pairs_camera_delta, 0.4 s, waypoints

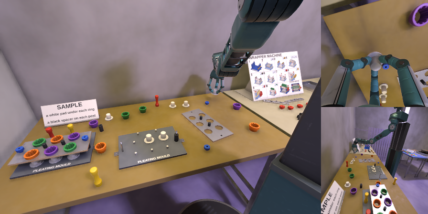R 381 -116 1054, 3 87 49, -47 45 -76, 21, tips 0 -17 152, 18 10 152, -16 9 152. Base. Camera 511, -3 -87 -49

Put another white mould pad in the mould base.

position x=-119 y=+47 z=-89 rotation rx=-0.2 ry=-3.9 rz=-2.5 grip=-15 thumb thumb_x=+0 thumb_y=+17 thumb_z=-9 index index_x=-22 index_y=-12 index_z=-12 middle middle_x=+21 middle_y=-13 middle_z=-12 | base forward=+0 left=+0 turn_left=+0.0
